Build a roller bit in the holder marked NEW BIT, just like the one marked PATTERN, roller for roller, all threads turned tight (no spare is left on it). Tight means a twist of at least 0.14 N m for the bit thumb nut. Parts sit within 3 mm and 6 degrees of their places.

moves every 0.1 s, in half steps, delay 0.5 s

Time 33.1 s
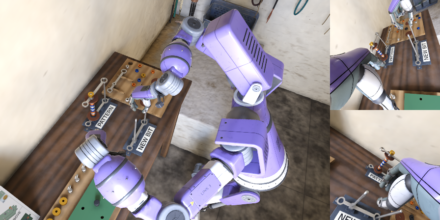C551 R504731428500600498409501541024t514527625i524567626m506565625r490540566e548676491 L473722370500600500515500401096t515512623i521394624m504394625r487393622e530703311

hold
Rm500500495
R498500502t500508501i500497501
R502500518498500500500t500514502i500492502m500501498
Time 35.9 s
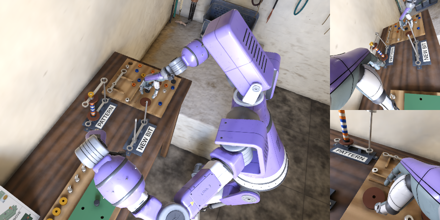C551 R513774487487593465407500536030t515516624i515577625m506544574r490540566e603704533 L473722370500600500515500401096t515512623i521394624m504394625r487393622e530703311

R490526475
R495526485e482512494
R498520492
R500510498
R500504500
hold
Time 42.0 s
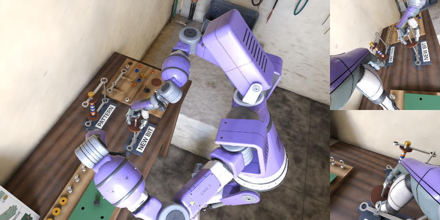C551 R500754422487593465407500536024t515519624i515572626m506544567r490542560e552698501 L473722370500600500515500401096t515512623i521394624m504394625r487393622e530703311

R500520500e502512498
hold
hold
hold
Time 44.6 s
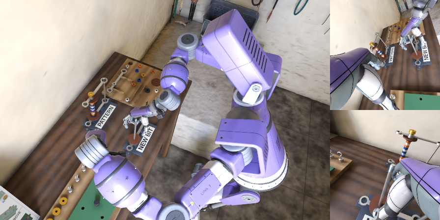C551 R500755422486593465407500537040t515508619i516582615m506544574r490540566e552699501 L473722370500600500515500401096t515512623i521394624m504394625r487393622e530703311

R540484587t500503499i500497499m500500499r500500499e571494578
R544498595i500499500m500500501r500499500e583502580
R544504597i500498500m500499500r500500499e595506577
R544506597i500501500m500500501r500500501e604510571
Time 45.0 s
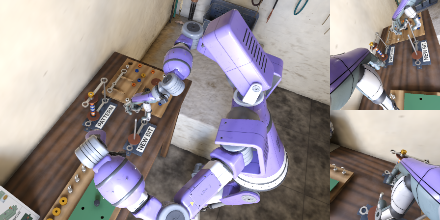C551 R502735425486593465407500536026t516518607i516574608m506544574r490540566e555686505 L473722370500600500515500401096t515512623i521394624m504394625r487393622e530703311

R544504595i500501500e610510560
R543510593e614512550
R544518595e620516541
R543530593e619522529
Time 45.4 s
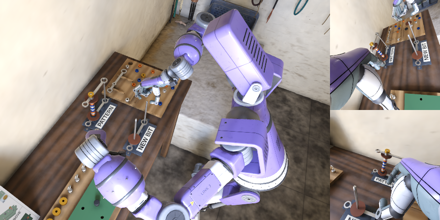C551 R511733445486593465407500536022t516521606i517572608m506543574r490540566e573686522 L473722370500600500515500401096t515512623i521394624m504394625r487393622e530703311

R540542587e613522518
R537550582
R537558582
R536560580
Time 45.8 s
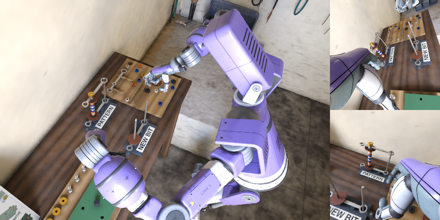C551 R521735466486593465407500536023t516521606i517573608m506544575r490540566e598689533 L473722370500600500515500401096t515512623i521394624m504394625r487393622e530703311

R536562578
R536562578
R536562578
R536562578
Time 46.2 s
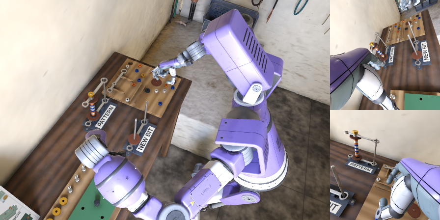C551 R530746484486593465407500536023t516521606i517573608m506544575r490540566e622694535 L473722370500600500515500401096t515512623i521394624m504394625r487393622e530703311

R536562578
R536562578
R535558574
R532552569
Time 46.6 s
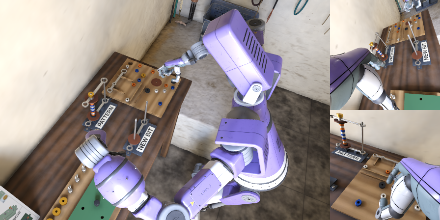C551 R538760501486593465407500536023t516521606i517573608m506544575r490540566e636695533 L473722370500600500515500401096t515512623i521394624m504394625r487393622e530703311

R524540552
R516528535
R508514519
R501504506
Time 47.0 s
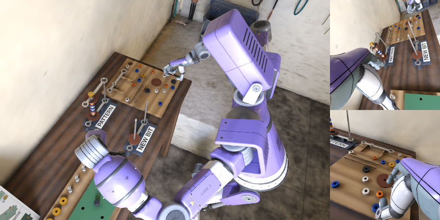C551 R546773518486593465407500536023t516521606i517573608m506544575r490540566e642695531 L473722370500600500515500401096t515512623i521394624m504394625r487393622e530703311

hold
hold
R495510485
R492520473
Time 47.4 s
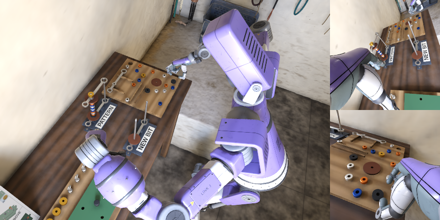C551 R550780527486593465407500536023t516521606i517573608m506544575r490540566e642695531 L473722370500600500515500401096t515512623i521394624m504394625r487393622e530703311

R493526477
R495526485
R498520492
R500510498
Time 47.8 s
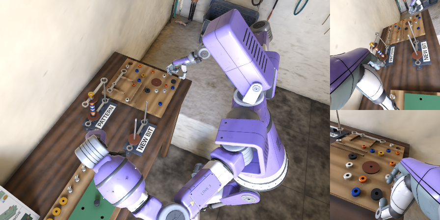C551 R549781526486593465407500536023t516521606i517573608m506544575r490540566e641696531 L473722370500600500515500401096t515512623i521394624m504394625r487393622e530703311

R500504500
hold
hold
Rt501505500i500495500
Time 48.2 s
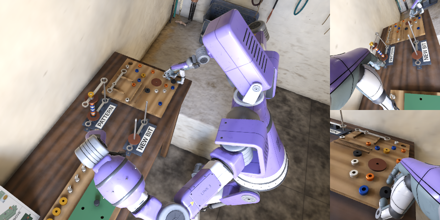C551 R548786522487593465407500536023t516521606i517573608m506544575r490540566e637697532 L473722370500600500515500401096t515512623i521394624m504394625r487393622e530703311

hold
Ri501495500
Ri500495500
Ri500495500
Rt500502500i500495500
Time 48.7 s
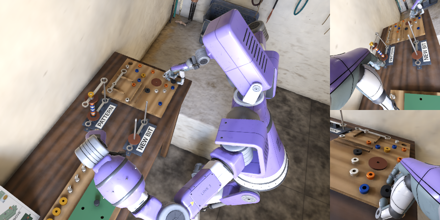C551 R548786522486593465407500536021t516522606i517572607m506544575r490540566e637697532 L473722370500600500515500401096t515512623i521394624m504394625r487393622e530703311

Rt499500500i500499499m500500499r500500499
Rt500502499i500498498m500500497r500500497
R500490500
R498472498t501504499i501496499m500500497r500500497
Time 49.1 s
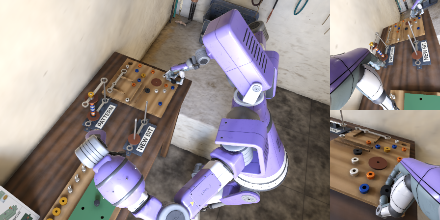C551 R548786522486593465407500536014t517525606i517566608m506544575r490540566e637697532 L473722370500600500515500401096t515512623i521394624m504394625r487393622e530703311

R488454484m500500497r500500497
R477446460m500500497r500500497
R465444442t499502499m500500497r500500497
R456444430i500495498m500500497r500500497
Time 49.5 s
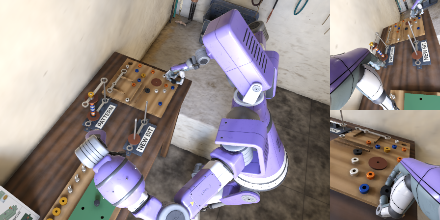C551 R548786522487593465407500536013t517526606i518565607m506544572r490540564e638697532 L473722370500600500515500401096t515512623i521394624m504394625r487393622e530703311

R453448427
R452446425m500500497r500501499
R452444425e445498512
R452444425
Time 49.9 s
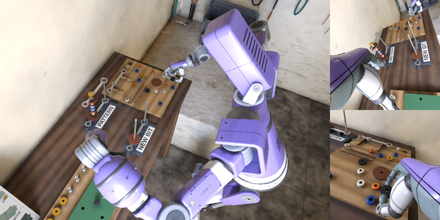C551 R543774514486593465407500536012t518527606i518565608m506544569r490540560e639696532 L473722370500600500515500401096t515512623i521394624m504394625r487393622e530703311

R453444427m500501499r500501499
R455448426
R452446425
R453448427e411480495
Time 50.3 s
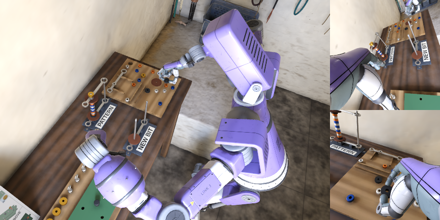C551 R533763498486593465407500536012t517527606i517565608m506544565r490541558e629696534 L473722370500600500515500401096t515512623i521394624m504394625r487393622e530703311

R454446422
R456452422
R459460417
R463468410e399480461
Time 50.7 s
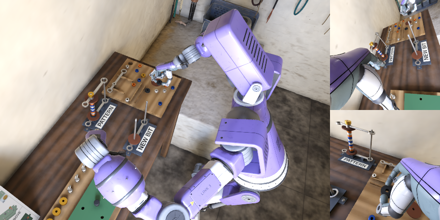C551 R523751482486593465407500537013t517527606i517565608m506545564r490542557e612695535 L473722370500600500515500401096t515512623i521394624m504394625r487393622e530703311

R468478405e399482453
R471486400e401488444
R475496399e406496437
R480500400e413498431
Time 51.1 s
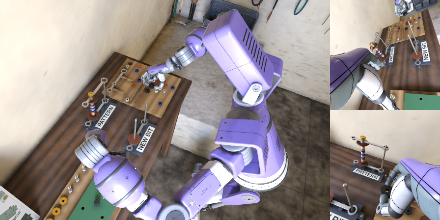C551 R513740464486593465407500536013t517527606i517565608m506545564r490542557e591691531 L473722370500600500515500401096t515512623i521394624m504394625r487393622e530703311

R481506408e423504429
R479508415e433504429
R480510429e450506440
R485508450e468506456
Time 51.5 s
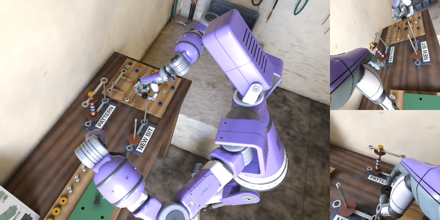C551 R506737443487593465407500536013t517527606i517565608m506545564r490542557e569688519 L473722370500600500515500401096t515512623i521394624m504394625r487393622e530703311

R490506472
hold
hold
hold
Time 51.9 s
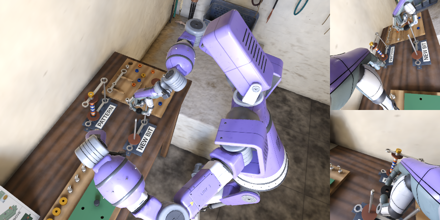C551 R502738424487593465407500537013t517527606i517565608m506545564r490542557e554689504 L473722370500600500515500401096t515512623i521394624m504394625r487393622e530703311

R500500500
R500500498
R500502498
R500502498
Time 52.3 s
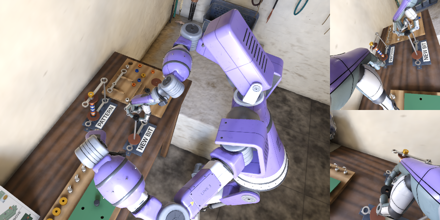C551 R501739420486593465407500536013t517527606i517565608m506545564r490542557e552689501 L473722370500600500515500401096t515512623i521394624m504394625r487393622e530703311

R500504498
R500506500
R500510500
R500510500
R500506500
